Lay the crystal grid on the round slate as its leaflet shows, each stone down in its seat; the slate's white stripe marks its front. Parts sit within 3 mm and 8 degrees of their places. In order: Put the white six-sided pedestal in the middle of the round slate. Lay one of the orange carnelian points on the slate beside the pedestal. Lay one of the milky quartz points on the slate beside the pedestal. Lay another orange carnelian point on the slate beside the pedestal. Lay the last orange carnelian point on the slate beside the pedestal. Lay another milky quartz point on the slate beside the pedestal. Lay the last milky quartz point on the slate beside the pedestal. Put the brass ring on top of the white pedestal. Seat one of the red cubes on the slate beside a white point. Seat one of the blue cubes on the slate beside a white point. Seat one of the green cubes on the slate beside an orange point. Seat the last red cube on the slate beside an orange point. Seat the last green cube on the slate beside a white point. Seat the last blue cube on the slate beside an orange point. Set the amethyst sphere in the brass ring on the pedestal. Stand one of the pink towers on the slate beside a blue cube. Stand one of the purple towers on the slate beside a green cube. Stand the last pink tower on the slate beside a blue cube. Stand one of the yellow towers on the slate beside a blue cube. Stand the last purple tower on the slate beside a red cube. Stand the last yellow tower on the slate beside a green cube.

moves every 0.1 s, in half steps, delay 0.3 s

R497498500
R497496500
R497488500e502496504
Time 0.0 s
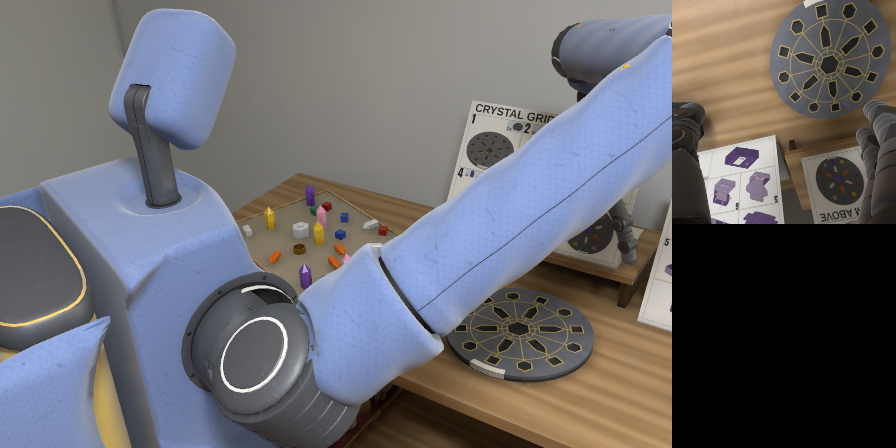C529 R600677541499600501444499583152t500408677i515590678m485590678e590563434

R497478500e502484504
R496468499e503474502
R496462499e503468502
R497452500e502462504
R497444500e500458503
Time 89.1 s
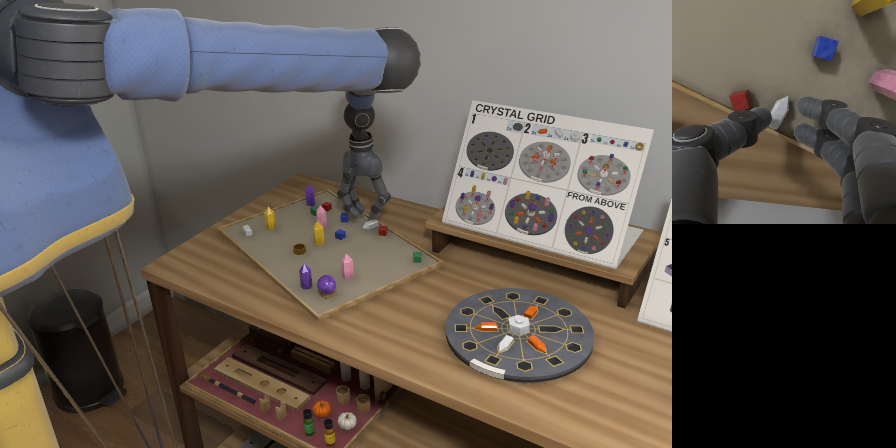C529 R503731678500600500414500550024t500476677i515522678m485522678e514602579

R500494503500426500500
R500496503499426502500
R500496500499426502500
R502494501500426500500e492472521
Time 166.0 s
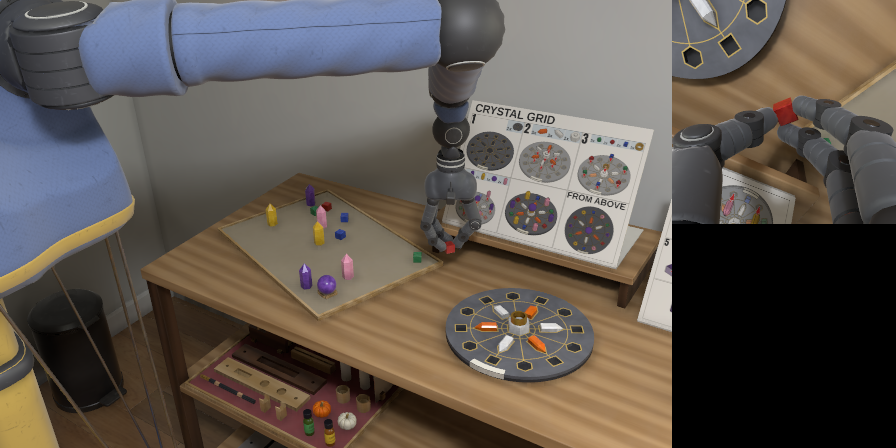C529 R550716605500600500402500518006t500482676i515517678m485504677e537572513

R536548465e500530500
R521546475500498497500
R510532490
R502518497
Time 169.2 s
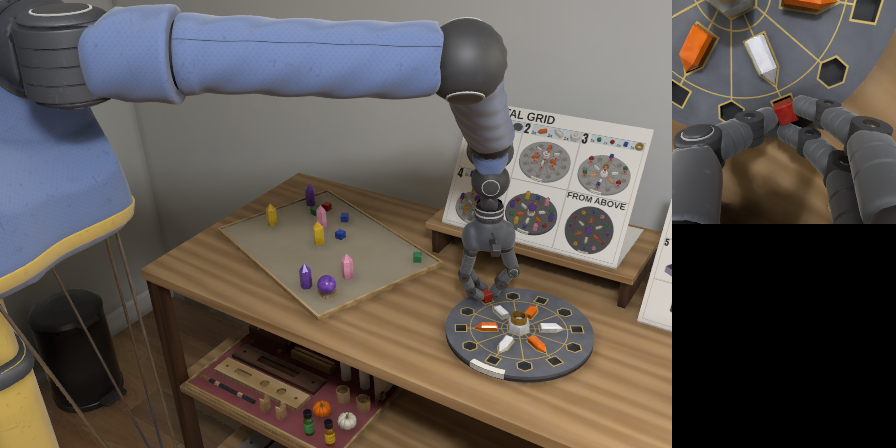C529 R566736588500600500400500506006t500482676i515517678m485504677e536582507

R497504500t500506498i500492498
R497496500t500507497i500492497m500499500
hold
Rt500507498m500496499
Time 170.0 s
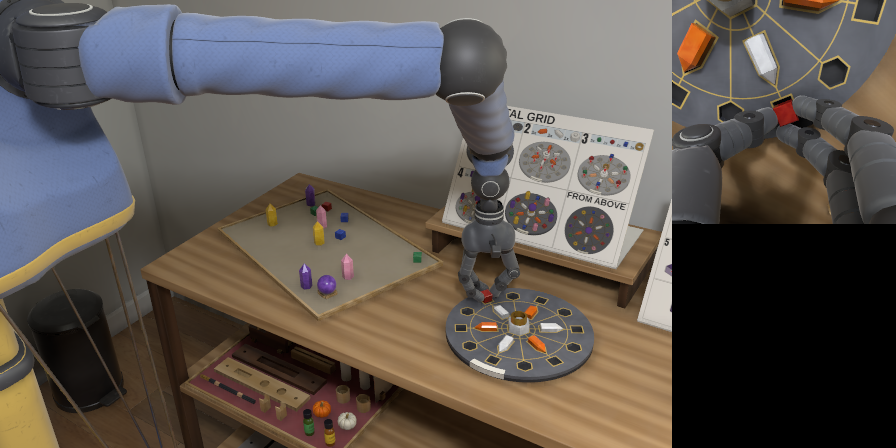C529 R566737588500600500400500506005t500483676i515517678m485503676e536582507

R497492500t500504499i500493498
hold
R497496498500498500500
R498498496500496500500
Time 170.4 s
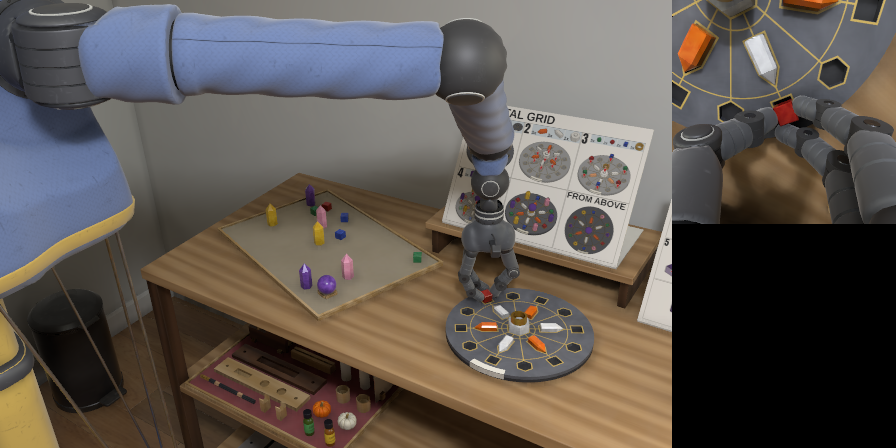C529 R566737588500600500400500506004t500483676i515517678m485502676e536582507

R500500497
R498500499
R497500500
R497500500
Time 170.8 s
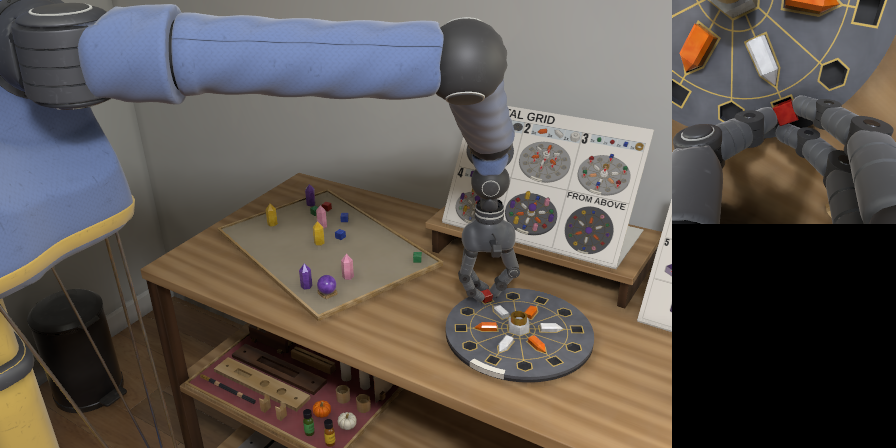C529 R566737587500600500400500504005t500482677i515517678m485503676e536582507

R497500500t500505498i500492497
hold
Rt500506498
Ri500491497
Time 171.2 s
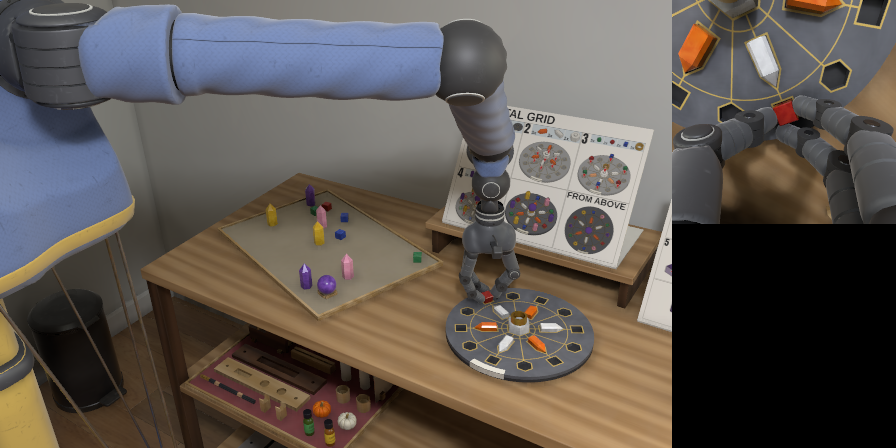C529 R567738587500600500400500504005t500482677i515517678m485502676e536582507

hold
Rt500506497
Rt500504498i500495498
Rt500501500i500499500
Rt500499500i500501500m500501500
Rt500497500i500503500m500503500
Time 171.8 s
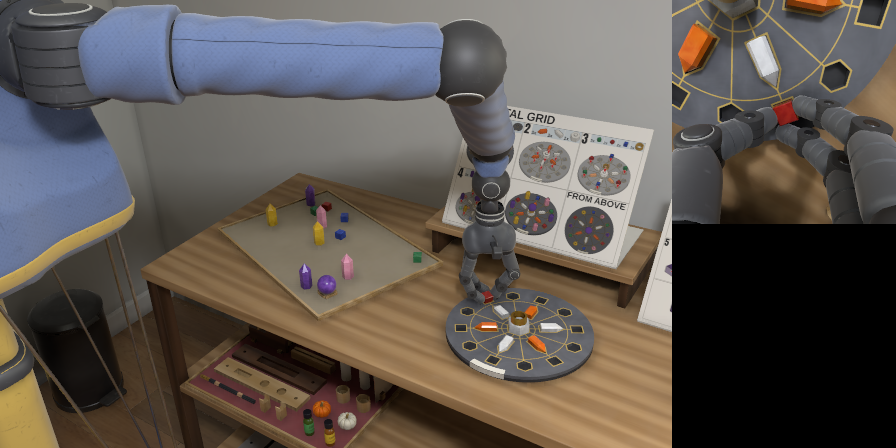C529 R567738587500600500400500504005t500482676i515517678m485502676e536582507

Rt500496500i500504500m500505500
Rt500494500i500506500m500510501
Rt500492500i500508500m500517501
Rt500492500m500515502
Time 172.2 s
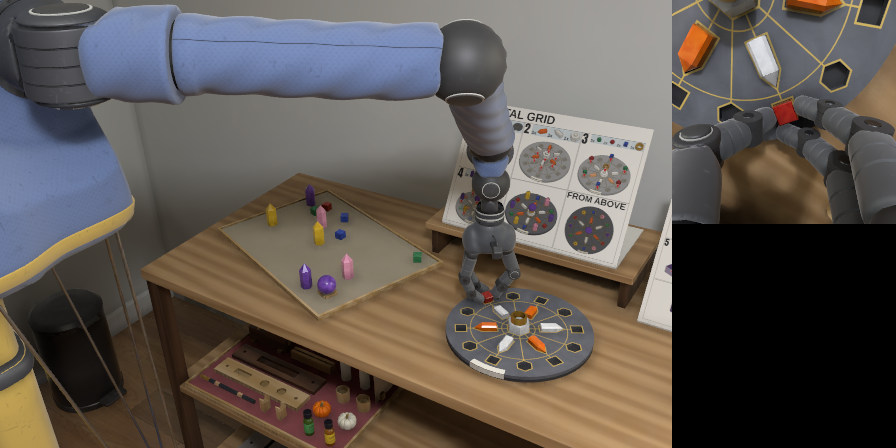C529 R567738587500600500400500504008t500481676i515519678m485503676e536582507

Rt500497500i500503500m500511501
Rt500502500
hold
Rt500503500
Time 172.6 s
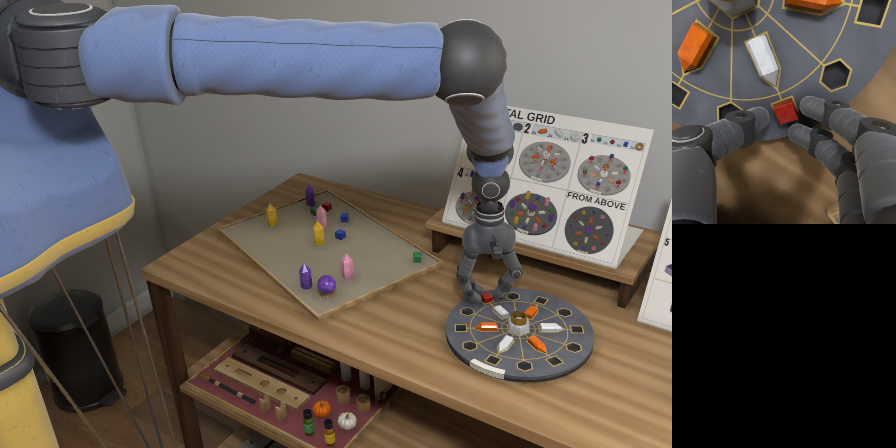C529 R567738588500600500400500504027t500473676i515526678m485518677e536582507

R496494499
hold
R497494500i500498500
Ri500497500
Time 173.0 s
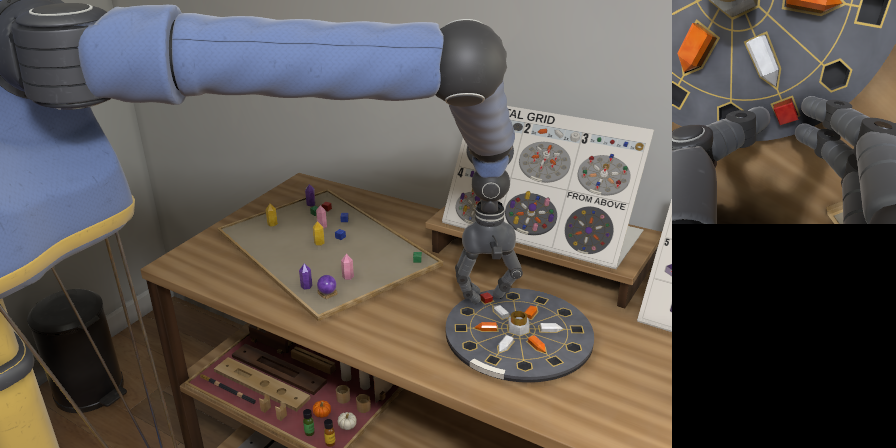C529 R567738587500600500400500504028t500475676i515527678m485523678e536582507

hold
R497494500
R497486500
R494472501
R491454506
R480442517500498500500t500498500i500502500m500503500
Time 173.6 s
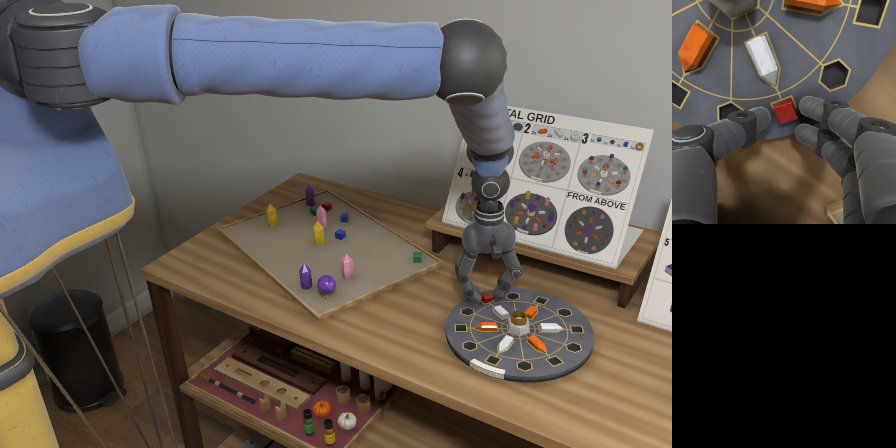C529 R566737588500600500400500504026t500475676i515524678m485523678e536582507

R460434538500492500500
R444438553497484500500e501470536
R434444566497476500500e502472554
R428456571499468502500e502476558
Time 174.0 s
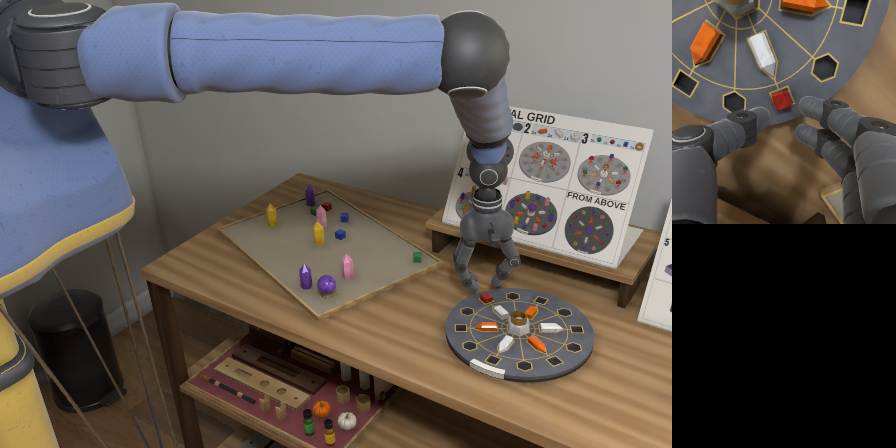C529 R565729589500600501400500503026t500475676i515524678m485523678e536578505

R430468568499464502500e498482560
R432476565500462500500
R436482560500462500500
R437490555500462500500
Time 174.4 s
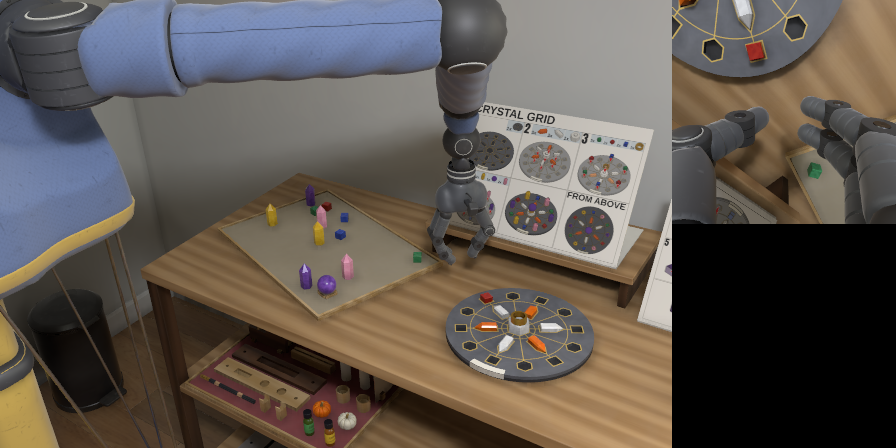C529 R552718602500600500401500487030t500473676i515526678m485526678e537571513

R438492556499462502500e492494564
R438494556499464502500e490492567
R438494561500464500500
R436492562500462500500
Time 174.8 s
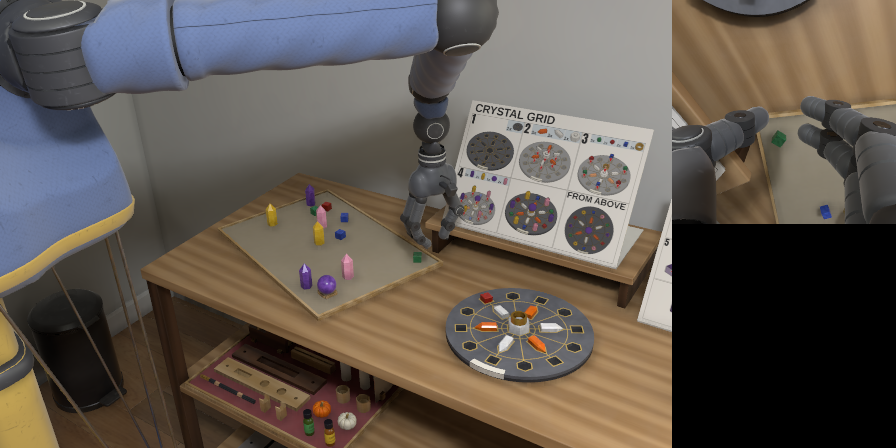C529 R539715615501600500409501460030t500473676i515526678m485526678e536568525

R434492566502462501500
R431494571502462501500e479496579
R427498573500462500500
R426500577500464500500
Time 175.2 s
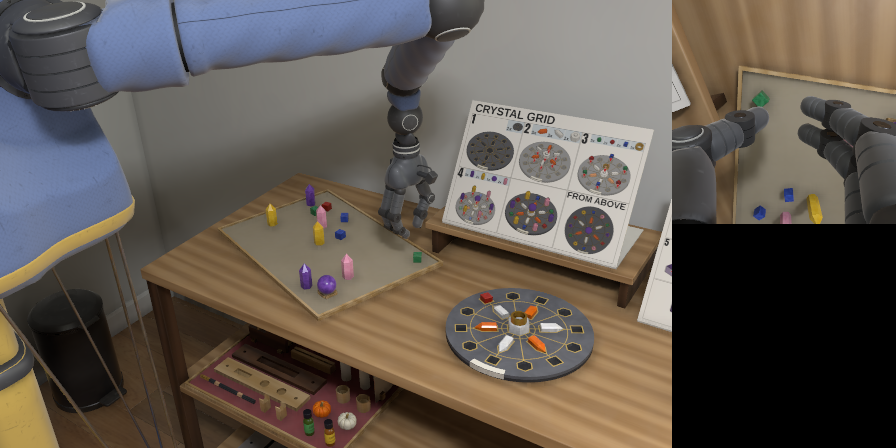C529 R526714628501600499423500436030t500473676i515526678m485526678e533567539

R423508577500464500500
R425514579500466500500
R426528577500468500500e458522594
R432538572502474501500e459528586
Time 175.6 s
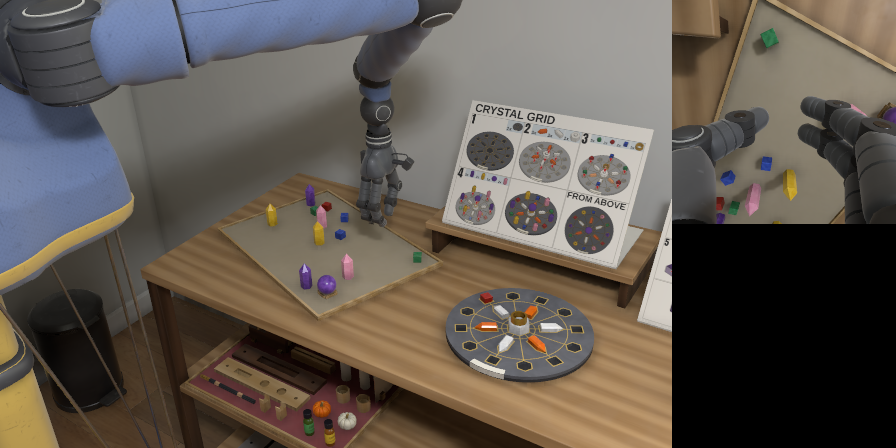C529 R511714644500600499444500417030t500473676i515526678m485526678e528566556

R440544565503480500500
R451546553501486498500
R464548538
R478542523
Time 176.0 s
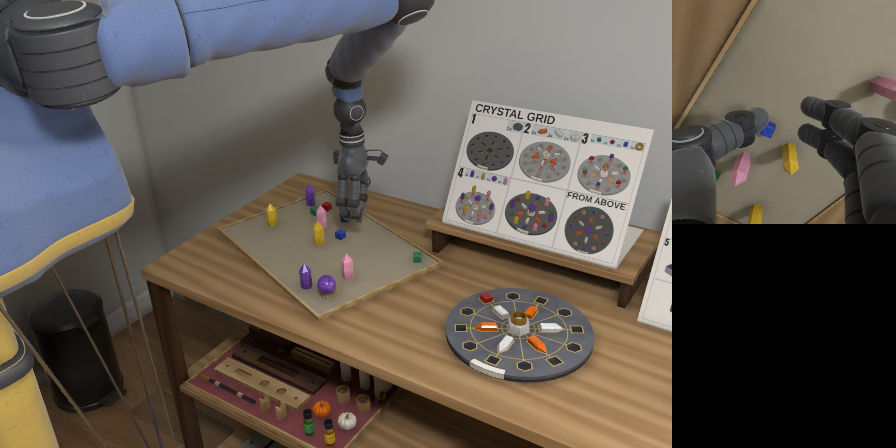C529 R496720660500600499464499407030t500473676i515526678m485526678e520570576

R488530509
R493516502
hold
hold
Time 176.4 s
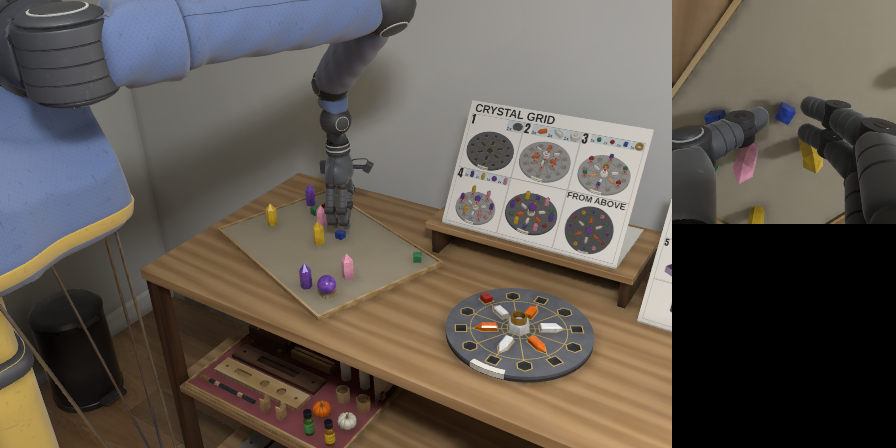C529 R488730669500600499470499405030t500473676i515526678m485526678e513578587

R497498500
hold
R497500500
R497504498
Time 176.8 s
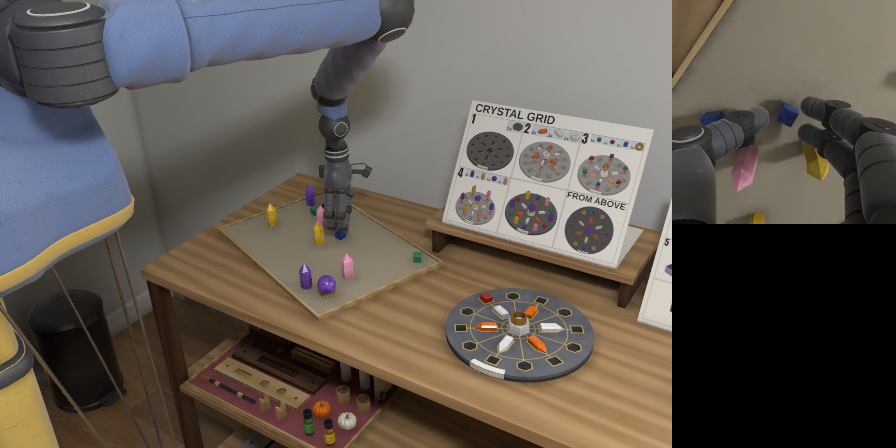C529 R488733670500600500470500405030t500473676i515526678m485526678e512580587

R496512495502498501500
R496516495
R495518496
R496514499
R497510500
